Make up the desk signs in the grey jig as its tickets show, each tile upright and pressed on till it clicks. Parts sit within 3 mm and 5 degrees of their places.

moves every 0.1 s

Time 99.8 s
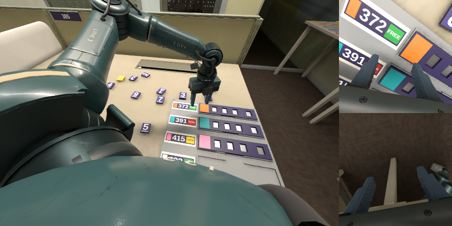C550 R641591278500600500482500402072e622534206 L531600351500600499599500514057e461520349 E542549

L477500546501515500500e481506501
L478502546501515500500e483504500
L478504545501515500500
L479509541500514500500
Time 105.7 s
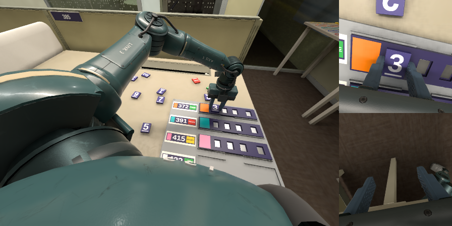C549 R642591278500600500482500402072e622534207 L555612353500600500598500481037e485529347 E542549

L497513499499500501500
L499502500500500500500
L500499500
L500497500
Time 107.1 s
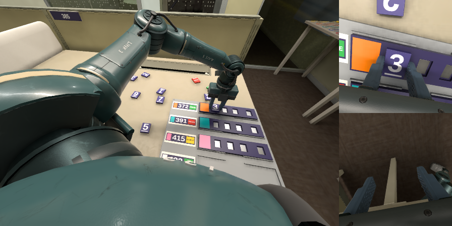C550 R641591278500600500482500402072e622534206 L554612352500600500598500481037e484528346 E542549

hold
hold
hold
L500499500
L500492500
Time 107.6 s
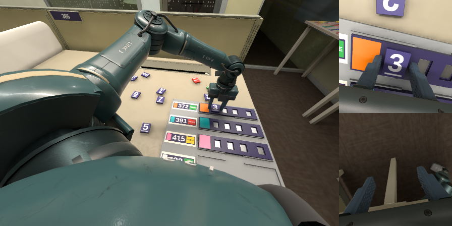C550 R641591278500600500482500402072e622534206 L554612352500600500598500481047e484528346 E542549

L498484501500499500500
L489477505500494500500
L479475511500489499513
L470482516500485500500
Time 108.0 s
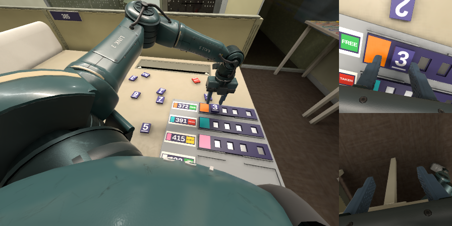C550 R641591278500600500482500402072e622534206 L550603354500600500599500490052e478524347 E542549

L465491518499482500500e468489504
L464497519499481500500e468492503
L464499519500481500500e468498503
L464500519500482501500
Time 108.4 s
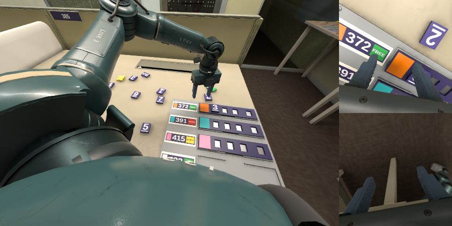C550 R641591278500600500482500402072e622534206 L534600362501600500598499518060e463521349 E542549

L464501519500482501500
L464500519500481500500
L464500519500481500500
L464501520500482500500e469510498
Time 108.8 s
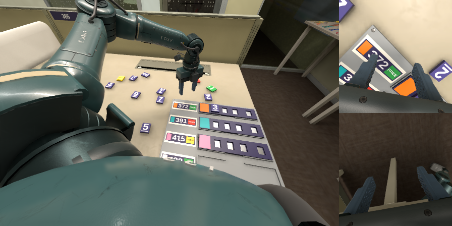C550 R641591278500600500482500402072e622534206 L518600371500600500589500545060e450522348 E542549

L465500520500482500500e470512497
L464500519500481500500e472507495
L464500519500481500500
L464501520500481500500
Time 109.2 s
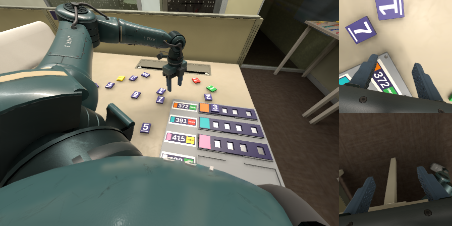C550 R641591278500600500482500402072e622534206 L502600379501600500573499568060e437525346 E542549

L465504520499482501500e478512494
L467509518500483501500
L471514516500484500500
L481516511500489500500
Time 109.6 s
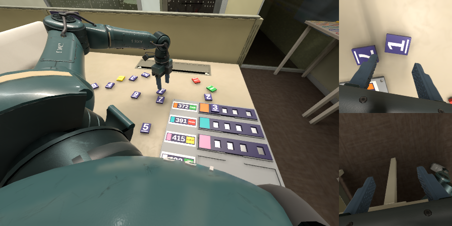C550 R641591278500600500482500402072e622534206 L488604387500600500553500585060e429530344 E542549

L490517506500495500500
L497510503
L499504500
hold
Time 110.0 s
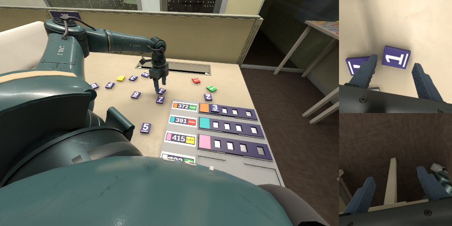C550 R641591278500600500482500402072e622534206 L485608389500600500549500587060e428532344 E542549

hold
L501506500
L502513500
L501515500
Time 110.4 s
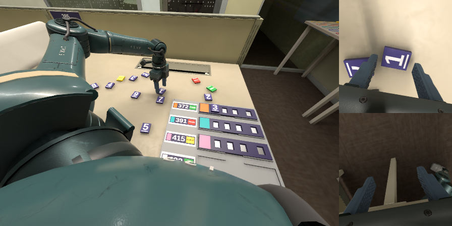C550 R641591278500600500482500402072e622534206 L486611388500600500549500587060e429532344 E542549

L500512500500499500500
L500508500
L500505500
L500503500
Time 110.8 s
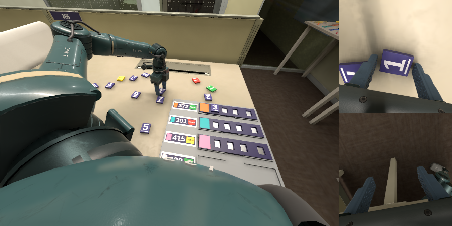C550 R641591278500600500482500402072e622534206 L486615388500600500549500587060e430533345 E542549

L500501500
hold
L500500500500500500460
L500500500500500500460
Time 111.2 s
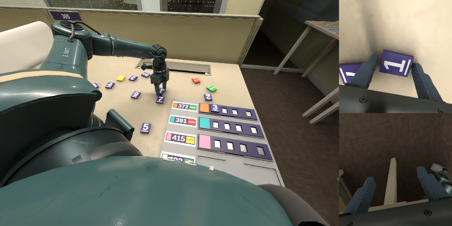C550 R641591278500600500482500402072e622534206 L486615388500600500549500587055e430533345 E542549

L500500500500500500460
L500500500500500500490
L500500500500500500490
L500500500500500500490
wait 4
L500491500
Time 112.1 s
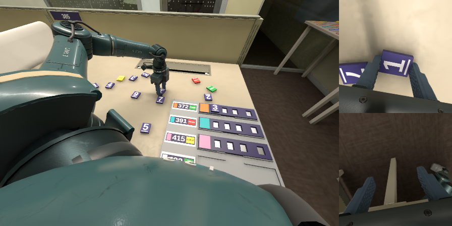C550 R641591278500600500482500402072e622534206 L486615388500600500549500587048e430533345 E542549

L501481499500501500500
L505472496500505500500
L510468492500510500500
L516474489500514500500
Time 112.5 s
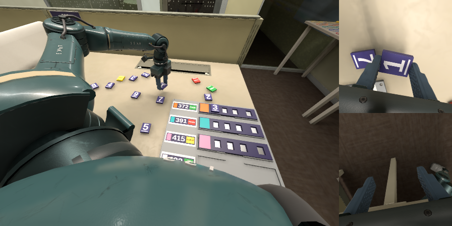C550 R641591278500600500482500402072e622534206 L489603386501600500557499582048e428531344 E542549

L519484486500517500500e509491503
L521493485500519501500
L520498485500519500500
L520500485500518500500
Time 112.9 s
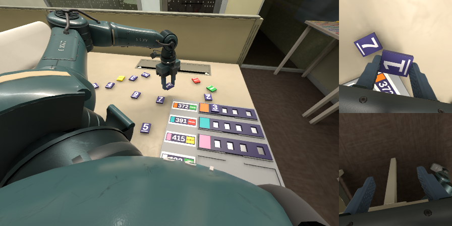C550 R641591278500600500482500402072e622534206 L498600380500600500578500563048e432528345 E542549

L520500485500518500500
L521500485500519500500
L521500485500519500500
L521500485500519500500
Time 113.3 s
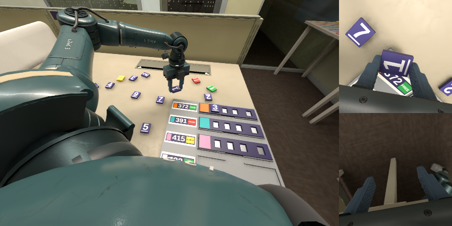C550 R641591278500600500482500402072e622534206 L507600373500600500592500538048e438527347 E542549

L520500485500518499500
L520500485500518499500
L520500485500519500500
L521500485500519500500e518496503
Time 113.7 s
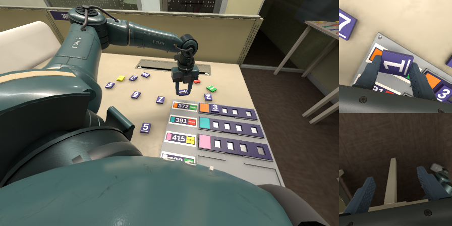C550 R641591278500600500482500402072e622534206 L515600367500600500599500515048e444527348 E542549

L520500485500518500500e517494502
L520500485500518500500
L521500485500518500500
L521500486500519500500
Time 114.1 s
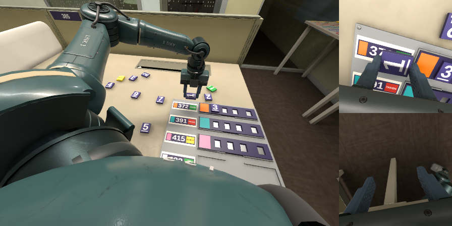C550 R641591278500600500482500402072e622534206 L525600360500600500599500483048e452525349 E542549

L520500486500519500500
L520500485500518499500
L521500485500518499500
L520500485500519500500
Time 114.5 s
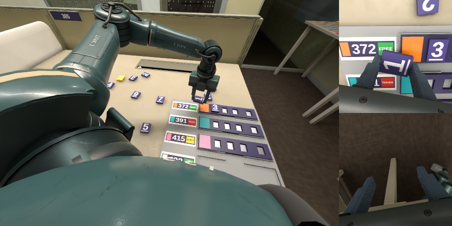C550 R641591278500600500482500402072e622534206 L534600354500600500590500456048e460525350 E542549

L520500485500519500500
L521499485500518500500
L521500485500518500500
L520500485500519500500
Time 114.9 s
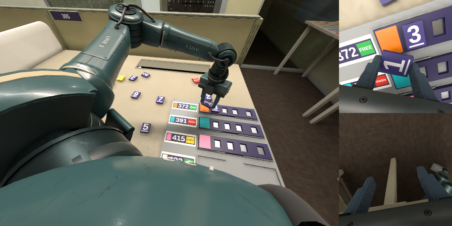C550 R641591278500600500482500402072e622534206 L543600347500600500574500433048e469526349 E542549

L520500485500519500500
L520500486501518500500
L521500486501518499500e521498495
L521500485500518499500
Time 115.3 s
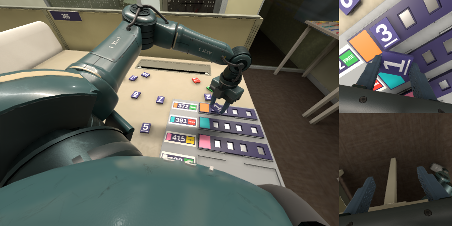C550 R641591278500600500482500402072e622534206 L552600341500600500552500415048e478526347 E542549

L520499485500519500500
L520500485500519500500
L521500486500518500500
L520500486500518500500
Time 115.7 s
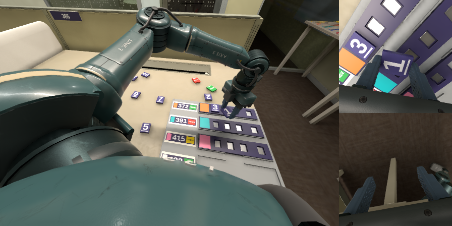C550 R641591278500600500482500402072e622534206 L561600334500600500526500404048e487527345 E542549

L520500485500519500500
L521500485500519500500
L521501485500518500500
L519503486500517499500
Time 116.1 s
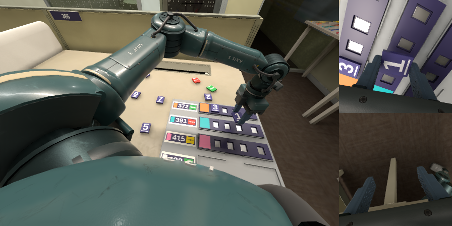C550 R641591278500600500482500402072e622534206 L570600327500600500498500400048e497528341 E542549

L517506488500515499500
L513510491500511500500
L508511494500507500500
L504507498500504500500
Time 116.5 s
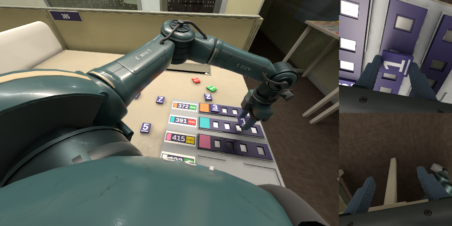C550 R641591278500600500482500402072e622534206 L575604324500600500483500401048e502531337 E542549

hold
hold
hold
L498506500
L497513501500501500500
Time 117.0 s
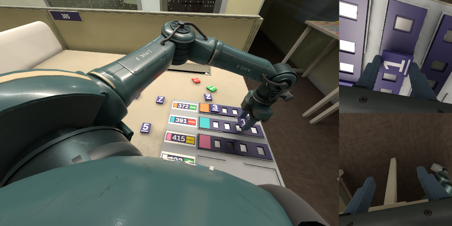C550 R641591278500600500482500402072e622534206 L575605324500600500483500402048e503532337 E542549

L498514501
L499511500
L500508500
L500506500
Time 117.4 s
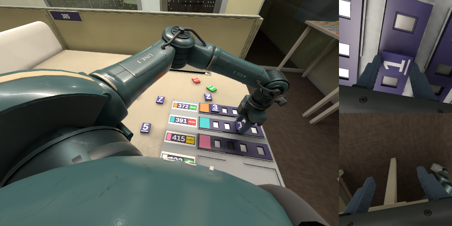C550 R641591278500600500482500402072e622534206 L574610324500600499482499402048e503535337 E542549

L500505500
L499507500
L499509500500500501500
L498514500499500502500
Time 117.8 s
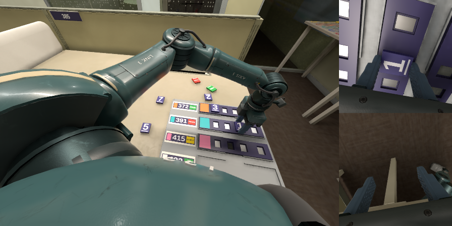C550 R641591278500600500482500402072e622534206 L575612324500600500482500402048e503536338 E542549

L497519500
L496523500
L496524500499500501500
hold
hold
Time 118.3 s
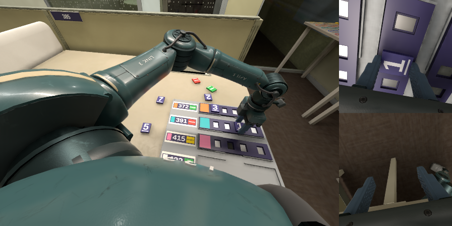C550 R642591278500600500482500402072e622534206 L575612325499600499482499402048e504536338 E542549

L498512500500500500500
L499502500500500499500
L500499500
L500498500
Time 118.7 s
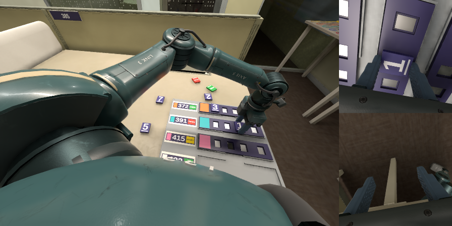C550 R641591278500600500482500402072e622534206 L574612324499600499482499402048e503536337 E542549

hold
L501498500
hold
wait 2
L500500500
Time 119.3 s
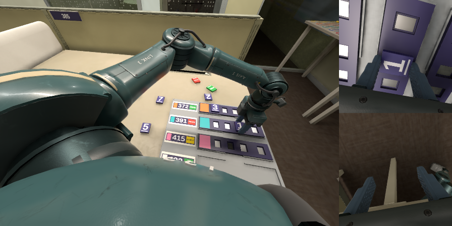C550 R641591278500600500482500402072e622534206 L574611324500600499482499402048e503536337 E542549

L500501500500500500510
hold
hold
hold
L500500500
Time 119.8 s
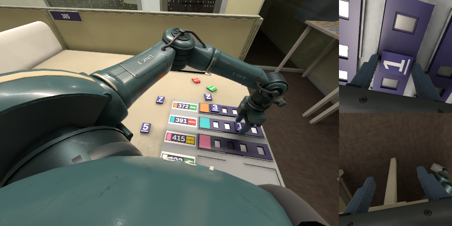C550 R641591278500600500482500402072e622534206 L574612324500600499482499402058e503536337 E542549

L499493500e500493500
L497484502
L489477510501497499500
L479476518502494498510
